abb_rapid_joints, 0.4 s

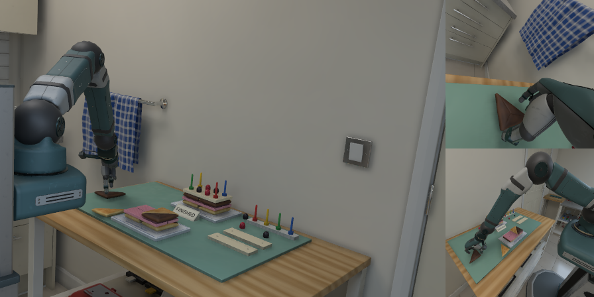R joints -38 57 89 -4 -5, 564 403 52, 4 -4 -100, 75 66 0, 44, tips 15 6 125, 15 87 126, 6 43 74. Torso joints 721. Base. Camera -469 -996 572, 76 63 -19, 65 -75 10
MoveAbsJ [-37.5,57.4,89.3,-3.9,-4.9], vmax, fine, tool0;
g_MoveTo 44.1;
Set_thumb [14.9,6.2,124.8];
Set_index [14.9,87.4,125.7];
Set_middle [6.3,43.2,74.4];
Set_torso [721.0];
Set_base [0.0,0.0,0.0];

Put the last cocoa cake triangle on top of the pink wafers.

MoveAbsJ [-37.4,60.1,87.9,-5.3,-5.0], vmax, fine, tool0;
g_MoveTo 44.2;
Set_thumb [15.0,5.8,124.8];
Set_index [14.9,87.5,125.7];
Set_middle [6.3,43.2,74.5];
